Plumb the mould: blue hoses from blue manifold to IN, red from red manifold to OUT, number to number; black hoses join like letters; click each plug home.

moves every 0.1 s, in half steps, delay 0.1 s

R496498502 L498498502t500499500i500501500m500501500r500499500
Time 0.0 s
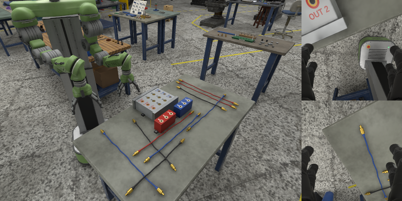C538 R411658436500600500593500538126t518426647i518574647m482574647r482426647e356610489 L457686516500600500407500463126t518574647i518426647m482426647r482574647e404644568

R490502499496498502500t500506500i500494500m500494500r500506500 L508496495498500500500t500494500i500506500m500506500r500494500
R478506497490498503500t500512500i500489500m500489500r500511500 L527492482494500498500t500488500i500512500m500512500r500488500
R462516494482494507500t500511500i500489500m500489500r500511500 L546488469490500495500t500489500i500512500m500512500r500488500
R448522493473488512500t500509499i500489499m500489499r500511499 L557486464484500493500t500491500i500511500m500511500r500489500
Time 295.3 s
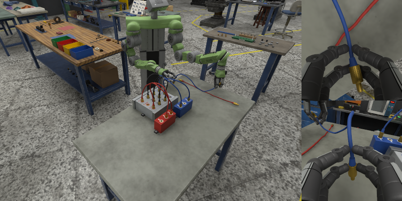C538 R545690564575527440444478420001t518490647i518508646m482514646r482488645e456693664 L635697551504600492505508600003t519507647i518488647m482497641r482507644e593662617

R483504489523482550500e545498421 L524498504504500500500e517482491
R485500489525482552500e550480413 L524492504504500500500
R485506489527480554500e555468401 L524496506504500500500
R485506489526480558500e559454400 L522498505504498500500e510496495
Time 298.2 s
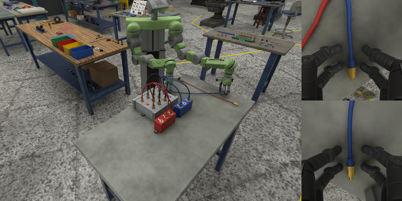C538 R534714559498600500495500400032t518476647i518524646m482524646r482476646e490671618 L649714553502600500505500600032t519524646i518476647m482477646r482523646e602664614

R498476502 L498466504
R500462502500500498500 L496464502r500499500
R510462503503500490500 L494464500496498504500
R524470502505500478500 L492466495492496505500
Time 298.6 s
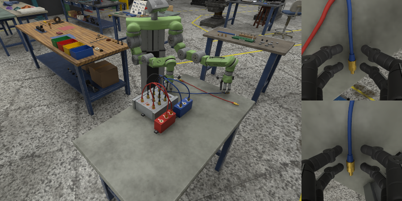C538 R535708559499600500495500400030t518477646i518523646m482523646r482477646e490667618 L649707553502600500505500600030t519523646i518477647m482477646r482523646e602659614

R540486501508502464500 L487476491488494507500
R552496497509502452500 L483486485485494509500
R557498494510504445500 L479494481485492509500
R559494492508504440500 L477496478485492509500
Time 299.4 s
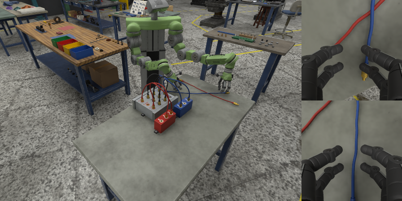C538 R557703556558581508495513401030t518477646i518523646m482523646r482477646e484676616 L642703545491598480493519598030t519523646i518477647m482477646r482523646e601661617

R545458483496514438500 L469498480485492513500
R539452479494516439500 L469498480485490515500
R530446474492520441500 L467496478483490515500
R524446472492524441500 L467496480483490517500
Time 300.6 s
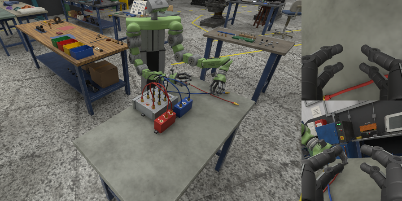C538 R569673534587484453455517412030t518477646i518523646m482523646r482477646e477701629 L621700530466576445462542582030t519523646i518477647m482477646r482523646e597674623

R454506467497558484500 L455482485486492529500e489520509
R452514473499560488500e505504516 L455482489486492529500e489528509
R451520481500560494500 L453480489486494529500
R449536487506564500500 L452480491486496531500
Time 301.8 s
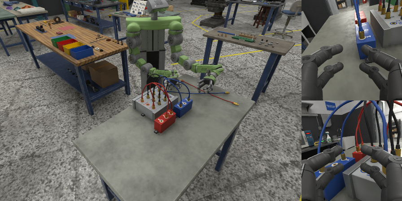C538 R541683530488485402401513511030t518477646i518523646m482523646r482477646e488702638 L592687522438526426429522567030t519523646i518477647m482477646r482523646e587687630

R477488551519546509500 L448482493496502536500
R475488542520540507500 L451488489496502536500
R473496520516530503500 L455500481496502528500
R470508498510520501500 L462508475497500518500
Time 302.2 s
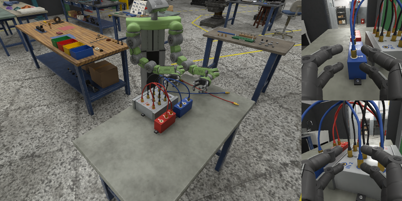C538 R536682539458496409409503542030t518477646i518523646m482523646r482477646e497696637 L582683520433507426426506567030t519523646i518477647m482477646r482523646e583691631

R471516480506512500500 L464512472499500510500
R474518472 L468514474
R483510481 L479510485
hold
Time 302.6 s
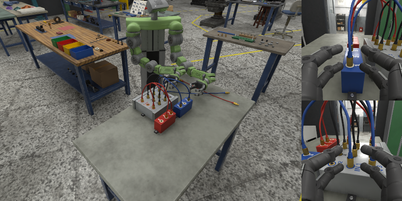C538 R530685536449500414414500551030t518477646i518523646m482523646r482477646e498694634 L575685514432500426426499568030t519523646i518477647m482477646r482523646e581692628

hold
hold
R498498502
hold
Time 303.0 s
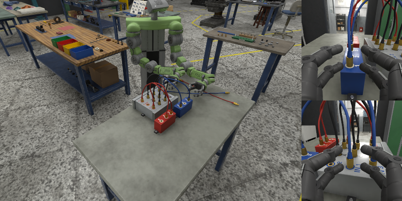C538 R529685535450500414414500550030t518477646i518523646m482523646r482477646e498694634 L574686514432500426426500568030t519523646i518477647m482477646r482523646e580692628

R496498500 L496498500
R496498500
hold
hold
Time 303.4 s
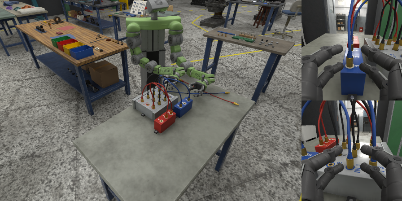C538 R529685535450500414414500550030t518477646i518523646m482523646r482477646e498694634 L574686513432500426426500568030t519523646i518477647m482477646r482523646e580692628

hold
R493506486t500505500i500496500m500496500r500504500 L487504487t500495500i500505500m500505500r500496500
R486514469 L476510474498500500500
R482516463i500496500m500496500r500504500 L470512468t500499500i500501500m500501500r500499500
R484510467t500504498i500493498m500493498r500507498 L474510472t500489496i500516494m500516494r500484494
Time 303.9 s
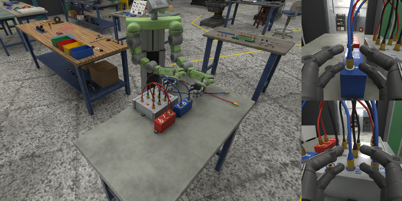C538 R528687532449500414414500551024t518481647i518521646m482521646r482479646e498694632 L572687511432500426426500568023t519519646i518480647m482480646r482520646e580692626

R486506475t500513494i500480492m500480492r500520492 L479504479t500499500i500501500m500501500r500498500
R487502481t500503499i500496499m500496499r500504499 L483502487t500492497i500512496m500511496r500489496
R491500489t500505499i500494498m500493498r500506498 L488498493t500505502i500494503m500494503r500506503
Rt500492504i500511505m500506504r500492504 Li500495502m500495503r500506503
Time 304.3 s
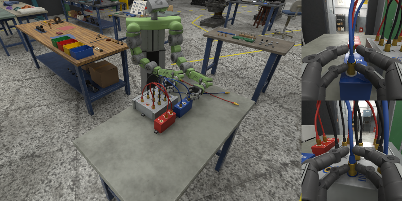C538 R526688526449500414414500551001t518490643i518507642m482513644r482488643e498694629 L568688506432500426426500568012t519514645i518487645m482486645r482513645e579691623

Rm500506503r500492503 Lt500505502m500494503r500507503
Rm500506503r500491504 Lr500504501
Ri500503501m500502501r500497501 Lm500500499r500500499
Rm500499500r500501500 Lr500499499
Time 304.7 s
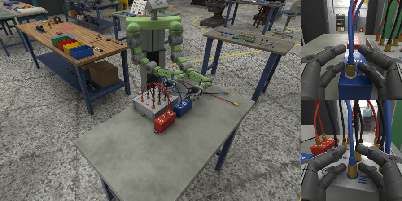C538 R525689524449500414414500551019t518483647i518518647m482520647r482480647e497694629 L567689504432500426426500568019t519518646i518482647m482480648r482519647e578691622

R499496508m500498499 L500494506
R501496508 L502494506m500501500
hold
hold
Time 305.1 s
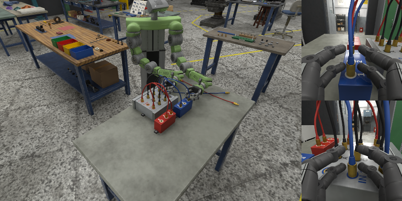C538 R525688525450500414414500550020t518482647i518518647m482518647r482481647e498694629 L567688505432500426426500568020t519518646i518482647m482482646r482518646e579691622

hold
hold
Rt500504500i500496500m500497500r500504500 Lt500497500i500503500m500503500r500497500
Rt500505500i500495500m500495500r500506500 Lt500496500i500505500m500505500r500496500
Rt500505500i500495500m500495500r500506500 Lt500496500i500505500m500505500r500496500
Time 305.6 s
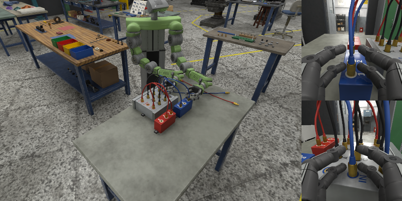C538 R526688525450500414414500550016t518484647i518516647m482517647r482483647e498694629 L568688505432500426426500568017t519517646i518483647m482483647r482517646e579691622

Rt500505500i500494500m500500499r500506500 Lt500496500i500505500m500501500r500496500
Rt500505500i500494500m500500499r500501499 Lt500496500i500505500m500500499r500498500
Rt500505500i500494500r500501499 Lt500496500i500505500r500501500
Rt500505500i500494500 Lt500496500i500505500r500501500
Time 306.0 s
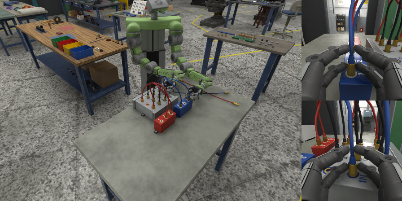C538 R526688526450500414414500550004t518490647i518511647m482518647r482486647e498694629 L568688505432500426426500568006t519512646i518489647m482484647r482515647e579691622

Rt500506500i500493499 Lt500496500i500505500
Rt500507499i500492499 Lt500496500i500506500
Rt500506499i500496498 Lt500496500i500507499
Rt500522487i500468481m500471486r500529485 Lt500495500i500508499
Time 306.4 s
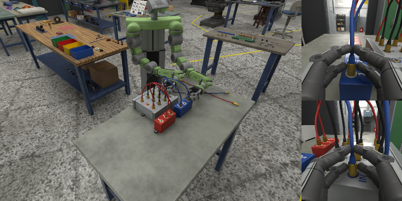C538 R526688526450500414414500550001t518492648i518510649m482517647r482485647e498694629 L568688505432500426426500568000t519508647i518492648m482484646r482516647e579691622

Rt500538472i500449456m500451465r500549463 Lt500494500
Rt500545458i500442435m500444446r500555444 Lt500493499i500504498
Rm500445447r500554445 Lt500486493i500521489m500516494r500482493
Rt500544461i500443438m500446450r500553448 L496498502t500469479i500545466m500540476r500458474
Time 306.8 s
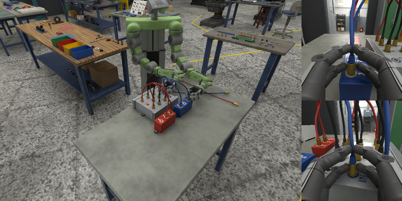C538 R526688526450500414414500550000t518494648i518509648m482514645r482490645e498694629 L568688505432500426426500568000t519506648i518492649m482484646r482516647e579691622

Rt500542465i500445445m500449458r500550455 Lt500458462i500557439m500553453r500446451
Rt500539469i500447451m500453464r500548460 Lt500461468i500554447m500549460r500451459
R496494500t500536473i500450458m500456469r500544466 L496492500t500464472i500551454m500545466r500456466
R496488500498500500500t500533477i500453464m500460475r500540472 L496488500t500468477i500548461m500542472r500460472
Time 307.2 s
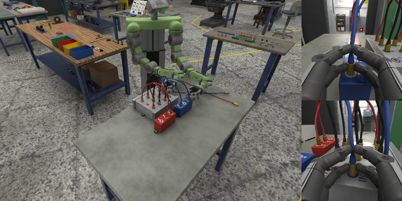C538 R526688526450500414414500550000t518493648i518509648m482514645r482490645e498694629 L568688506432500426426500568000t519504647i518494648m482487645r482511645e579691623

R496482500t500530481i500458470m500465480r500536477 L496482500t500471480i500544467m500537477r500464477
R496478500t500526484i500462476m500469484r500531482 L496476502t500474484i500539473m500532482r500469482
R496472502t500522487i500468481m500475488r500526486 L496472502t500478487i500534478m500527486r500474486
R494466502t500518491i500473486m500480492r500520491 L496466502t500482490i500528483m500521490r500480490
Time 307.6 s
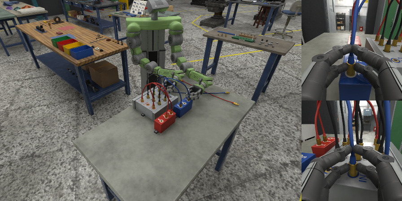C538 R526688526449501414414499551000t518493648i518509648m482514645r482489646e498694629 L568688505432501426426499568000t519505647i518494648m482487645r482511645e578691623

R494460502t500513493i500480490m500486495r500514494 L496460502t500486493i500522488m500515494r500486494
R494458502t500509496i500486494m500493498r500508497 L496454502t500491496i500516493m500508498r500492498
R494462502 L494454504t500492496i500514494m500507498r500493498
R496484502r500503499 L496482502t500492496i500513494r500497499
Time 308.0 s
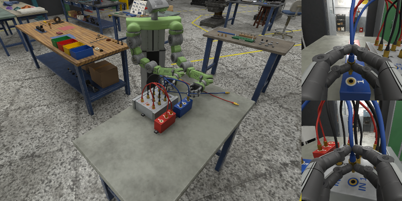C538 R525682526449500414414500551000t518492648i518509648m482509644r482495644e498692629 L567682505432500426426500568000t519504647i518495648m482493644r482506644e579689622

R500490498 L500492498t500491496i500515493m500503499r500497499
Lt500489495i500517492m500505498r500495498
Lt500490495i500515492m500506498r500494498
Lt500489494i500516491m500507497r500493497
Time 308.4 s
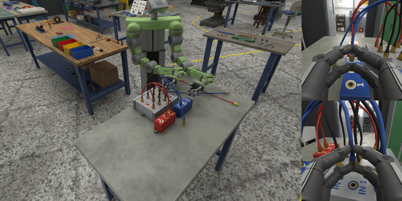C538 R526681525449500414414500551000t518492648i518509648m482509644r482495644e498692629 L568681505432500426426500568000t519505647i518495648m482493644r482506644e579688622

Lt500488493i500518489m500508496r500492496
Lt500487493i500519489m500509495r500491495
R496500500 L496500502t500495497i500508495m500499500r500501500
L494500500t500497498i500506497m500497501r500503501
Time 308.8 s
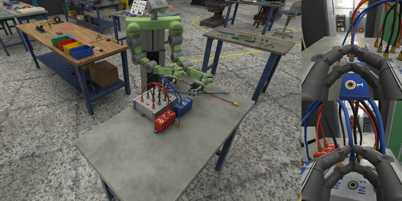C538 R525681526450500414414500550000t518492648i518509648m482509644r482495644e498692629 L567681505432500426426500568000t519505647i518494647m482493643r482505643e579688622

Li500505497m500497501r500503501
Lt500497498
hold
hold
R502494498504496496500
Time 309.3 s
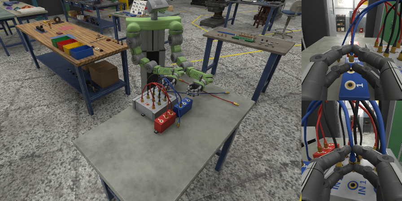C538 R525681525450500414414500550000t518492648i518509648m482509644r482495644e498692629 L567681505432500426426500568000t519506646i518493647m482491644r482508644e578688622

R510490495511492493500 Lt500497499
R515486491517490491500 Li500505498
R519488489519488489500
R519490487521486487500 Lt500497498
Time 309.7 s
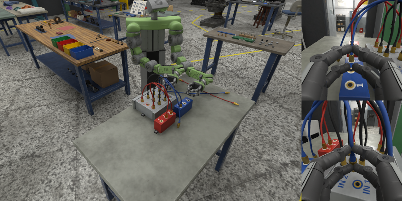C538 R528680524454510412411500546000t518492648i518509648m482509644r482495644e498690628 L567681505432500426426500568000t519506646i518493647m482490644r482508644e578688622

R519492485521486487500
R517496483517488489500 Lt500498498
R517502481515490491500
R517504483 Li500504498
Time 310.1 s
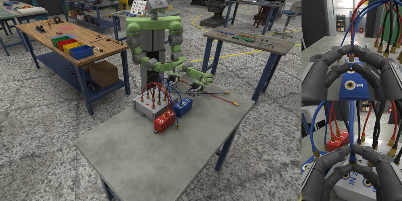C538 R533680520463525410408502538000t518492648i518509648m482509644r482495644e499685626 L567681505432500426426500568000t519506646i518494647m482490644r482508644e578688622

R515506487 Lt500501500i500499500m500500502r500500502
R509504493500498498500
R502500498 Lt500501501m500501502r500499502
Lm500504500r500496500
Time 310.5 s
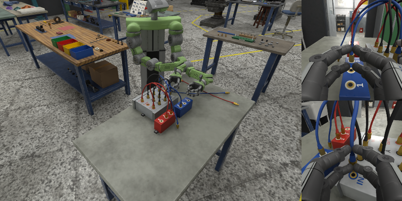C538 R536681517466528410407503536000t518492648i518509648m482509644r482495644e501683623 L567681505432500426426500568000t519508646i518493647m482490646r482509646e578688622

Lt500499500i500501500m500505500r500496500
Lt500499500i500499500m500503500r500499500
R498500504 Lt500483490i500527483m500527484r500473484
R500506506 Lt500467476i500546460m500545461r500454460
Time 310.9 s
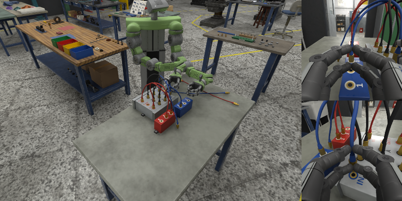C538 R536681517466528410407503536000t518492648i518509648m482509644r482495644e501683623 L567681505432500426426500568000t519507646i518493647m482493647r482507647e578688622

R501512508 Lt500464470i500549450m500549451r500451450
R502514504 Lt500470476i500543461m500543461r500457460
R498512500 Lt500477483i500536471m500536471r500463470
R496508498 Lt500483488i500529479m500529479r500471479
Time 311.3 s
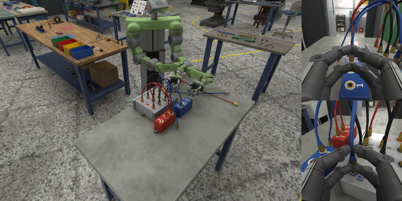C538 R536683518466528410407503536000t518492648i518509648m482509644r482495644e501684624 L567681505432500426426500568000t519504644i518495645m482495645r482504645e578688622

R496506498 Lt500490493i500521487m500520487r500479487
R498506500 Lt500496497i500511494m500511493r500489493
R498510502 Lt500502500i500501499m500501498r500499498
R498512502 Lt500504501i500497501m500498500r500502500
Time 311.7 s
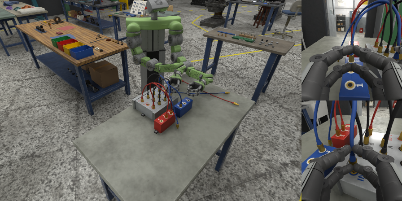C538 R536685517466528410407503536000t518492648i518509648m482509644r482495644e501684624 L567681505432500426426500568000t519507644i518496644m482494645r482505645e578688622

R498512502
hold
Lt500483490i500523485m500523485r500477485
Lt500467476i500542462m500542463r500459462
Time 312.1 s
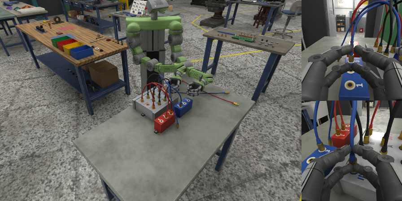C538 R536685518466527410407503536000t518492648i518509648m482509644r482495644e501685624 L567681505432500426426500568000t519510644i518494645m482492645r482506645e579688622

Lt500462467i500547446m500547447r500454446
Lt500468474i500542457m500542458r500459457
Lt500474480i500537467m500536468r500464468
Lt500480486i500531476m500530477r500471477
Lt500486490i500524483m500522484r500478484
Lt500492494i500515490m500514491r500485490
Lt500497498i500506497m500506497r500494497
Lt500503502i500497502m500497502r500503502
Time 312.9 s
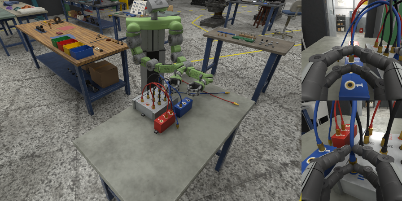C538 R536685518466527410407503536000t518492648i518509648m482509644r482495644e501685624 L567681505432500426426500568000t519508641i518497642m482494641r482505641e579688622

Lt500504502i500495503m500495503r500505503
hold
Lt500493498i500509496m500510497r500490496
Lt500474486i500534475m500535477r500466476
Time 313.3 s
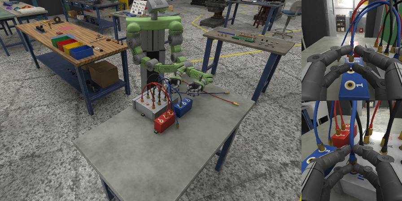C538 R536685518466527410407503536000t518492648i518509648m482509644r482495644e501685624 L567681505432500426426500568002t519511643i518493645m482490644r482509644e579688622

Lt500462471i500547451m500548453r500452452
Lm500545453r500455453
Lt499471477i500540461m500540463r500461463
Lt499478483i500535470m500534472r500467472
Lt499484488i500528479m500527480r500474480
Lt500490493i500521487m500519488r500481488
Lt500495497i500511494m500511494r500490494
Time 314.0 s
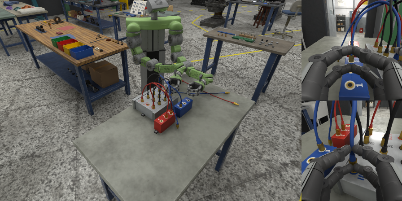C538 R536685518466527410407503536000t518492648i518509648m482509644r482495644e501685624 L567681505432500426426500568000t518506641i518497642m482495642r482504641e579688622

Lt500501501i500502500m500502500r500498500
Lt500505503i500495503m500495503r500505503
hold
hold
Lt500483491i500523486m500523486r500478486
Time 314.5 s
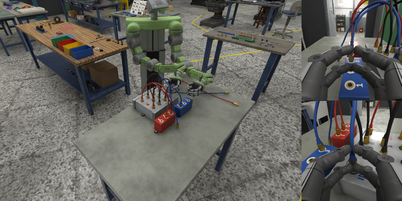C538 R536685518466527410407503536000t518492648i518509648m482509644r482495644e501685624 L567681505432500426426500568001t518511644i518493645m482491644r482508644e579688622

Lt500467477i500543462m500543463r500457463
Lt500462467i500546446m500547448r500453448
Lt500469474i500541457m500542459r500459459
Lt500475480i500536467m500536469r500465469
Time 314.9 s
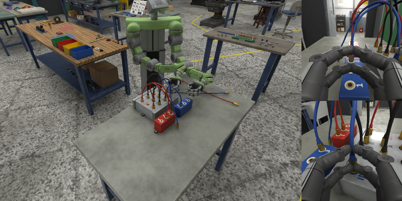C538 R536685518466527410407503536000t518492648i518509648m482509644r482495644e501685624 L567681505432500426426500568000t518505641i518497642m482495641r482503640e579688622

Lt500481487i500530476m500530478r500472478
Lt500487492i500523484m500522485r500479486
Lt500493496i500515491m500515492r500486492
Lt500498499i500507497m500506497r500494497
Lt500504502i500498502m500498502r500503502
Lt500505503i500495504m500495503r500505504
Li500496503r500504503
Lt500491497i500512494m500512494r500488494
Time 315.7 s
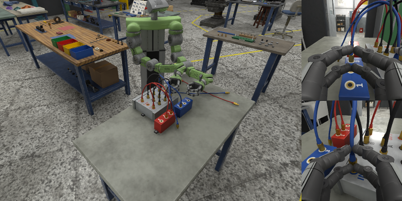C538 R536685518466527410407503536000t518492648i518509648m482509644r482495644e501685624 L567681505432500426426500568000t518510643i518494644m482492643r482507643e579688622

Lt500472483i500536471m500536473r500464472
Lt500461469i500548448m500549451r500452450
Lt500466473i500543454m500544457r500457457
Lt501473479i500538464m500538467r500463467
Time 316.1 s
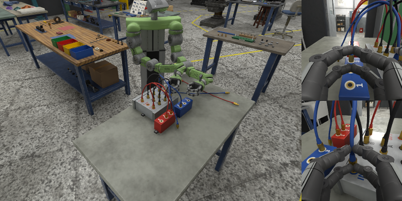C538 R536685518466527410407503536000t518492648i518509648m482509644r482495644e501685624 L567681505432500426426500568000t518506642i518497643m482495641r482504641e579688622

Lt501479485i500533473m500532476r500469476
Lt501485489i500526481m500525483r500476483
Lt500491494i500518489m500517490r500484490
Lt500497498i500509495m500508496r500492496
Lt500503501i500499501m500499501r500501501
Lt500505503i500495503m500495503r500505503
Lt500504502
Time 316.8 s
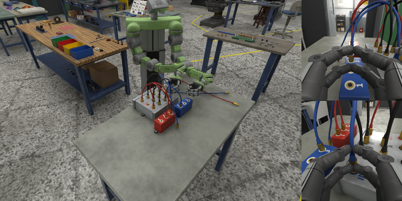C538 R536685518466527410407503536000t518492648i518509648m482509644r482495644e501685624 L567681505432500426426500568000t519509642i518496643m482493643r482506642e579688622

Lt500498500i500502499m500503499r500497499
Lt500478487i500529479m500529480r500471480
Lt500464473i500546455m500546457r500454457
Lt500465471i500544452m500545454r500456453
